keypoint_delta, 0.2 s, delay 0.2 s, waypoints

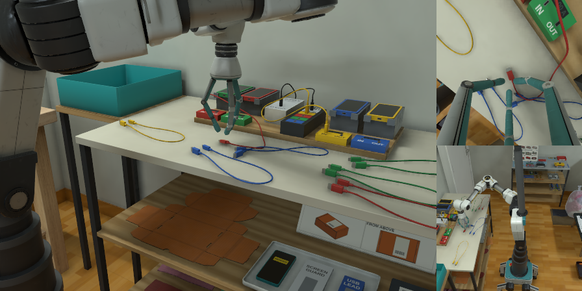R 17 351 1032, -2 100 -1, 97 1 -24, 23, tips 0 -18 199, 16 9 199, -16 9 200. Base. Camera 403, 0 36 93, 100 0 0

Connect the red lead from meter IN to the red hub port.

R507509511488498478498501511t500500500i500500500m500500500 B500500500
